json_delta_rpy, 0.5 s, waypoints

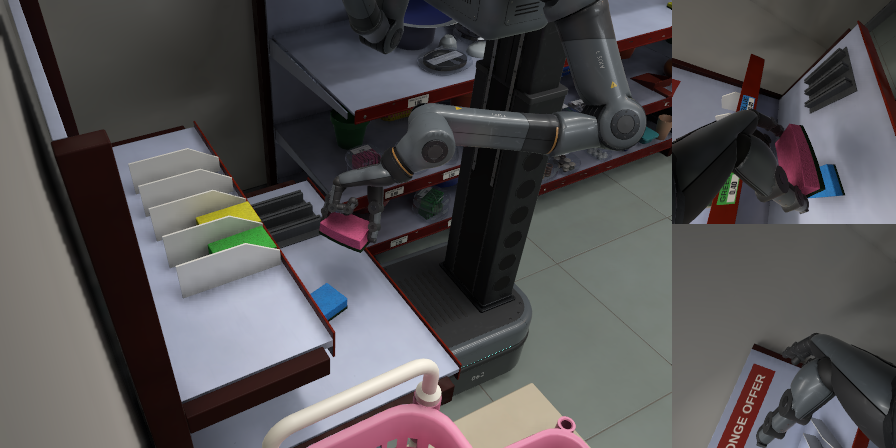R 545 -86 555, 70 70 15, 71 -67 -20, 96, tips 17 -13 122, 29 106 124, 6 107 125, -18 107 121. L 489 272 158, 42 25 -87, -62 78 -8, 57, tips 17 5 124, 28 -93 125, 6 -44 73, -13 -40 65. Camera 884 1040 898, -33 -68 -65, -90 43 0

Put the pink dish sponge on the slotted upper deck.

{"right": {"position": {"x": 0.3, "y": 0.3, "z": 0.0}}, "left": {"position": {"x": 54.2, "y": -30.0, "z": 91.7}, "rotation": {"roll": 0.2, "pitch": 0.0, "yaw": 21.5}, "grip": 0.58, "thumb": {"thumb_x": 0.1, "thumb_y": -1.9, "thumb_z": 0.7}, "index": {"index_x": -0.1, "index_y": 2.2, "index_z": 0.4}, "middle": {"middle_x": 0.0, "middle_y": 0.0, "middle_z": 0.4}, "ring": {"ring_x": 0.0, "ring_y": 0.0, "ring_z": 1.0}}}
